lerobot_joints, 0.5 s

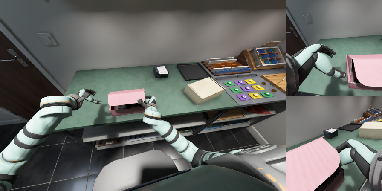R joints 8 12 -33 121 -8 -94 144, 460 -128 108, 73 37 -58, 46 -89 0, 2, tips 14 30 104, 17 46 106, 3 43 104. L joints 29 43 -26 132 55 -100 121, 460 142 195, 25 -53 -81, -92 -39 -3, 65, tips 13 -1 105, 18 -78 106, 3 -78 105. Torso joints 317. Base. Head -14 47. Camera 97 -18 592, 62 -16 -77, -24 -97 1
{"right_j1.pos": 8.0, "right_j2.pos": 11.5, "right_j3.pos": -33.1, "right_j4.pos": 121.4, "right_j5.pos": -8.2, "right_j6.pos": -93.5, "right_j7.pos": 144.4, "right_grip.pos": 2, "right_thumb_x.pos": 14.0, "right_thumb_y.pos": 30.2, "right_thumb_z.pos": 104.4, "right_index_x.pos": 17.5, "right_index_y.pos": 45.9, "right_index_z.pos": 106.1, "right_middle_x.pos": 3.4, "right_middle_y.pos": 42.7, "right_middle_z.pos": 104.2, "left_j1.pos": 29.3, "left_j2.pos": 42.9, "left_j3.pos": -25.7, "left_j4.pos": 131.8, "left_j5.pos": 55.5, "left_j6.pos": -99.9, "left_j7.pos": 120.7, "left_grip.pos": 80, "left_thumb_x.pos": 12.9, "left_thumb_y.pos": -0.6, "left_thumb_z.pos": 104.6, "left_index_x.pos": 17.9, "left_index_y.pos": -78.1, "left_index_z.pos": 105.7, "left_middle_x.pos": 3.2, "left_middle_y.pos": -77.9, "left_middle_z.pos": 105.3, "t1.pos": 317.2, "forward.pos": 0.0, "left.pos": 0.0, "turn_left.pos": 0.0, "pan.pos": -13.8, "tilt.pos": 47.1}

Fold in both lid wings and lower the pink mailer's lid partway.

{"right_j1.pos": 8.0, "right_j2.pos": 11.7, "right_j3.pos": -33.2, "right_j4.pos": 121.4, "right_j5.pos": -8.0, "right_j6.pos": -93.2, "right_j7.pos": 144.3, "right_grip.pos": 0, "right_thumb_x.pos": 11.9, "right_thumb_y.pos": 37.5, "right_thumb_z.pos": 102.3, "right_index_x.pos": 16.9, "right_index_y.pos": 37.1, "right_index_z.pos": 103.0, "right_middle_x.pos": 4.4, "right_middle_y.pos": 42.7, "right_middle_z.pos": 104.2, "left_j1.pos": 46.6, "left_j2.pos": 41.7, "left_j3.pos": -32.3, "left_j4.pos": 122.6, "left_j5.pos": 75.6, "left_j6.pos": -107.4, "left_j7.pos": 111.6, "left_grip.pos": 81, "left_thumb_x.pos": 13.0, "left_thumb_y.pos": -0.9, "left_thumb_z.pos": 104.6, "left_index_x.pos": 17.9, "left_index_y.pos": -78.2, "left_index_z.pos": 105.7, "left_middle_x.pos": 3.2, "left_middle_y.pos": -78.1, "left_middle_z.pos": 105.3, "t1.pos": 317.2, "forward.pos": 0.0, "left.pos": -0.1, "turn_left.pos": 0.0, "pan.pos": -13.8, "tilt.pos": 47.1}
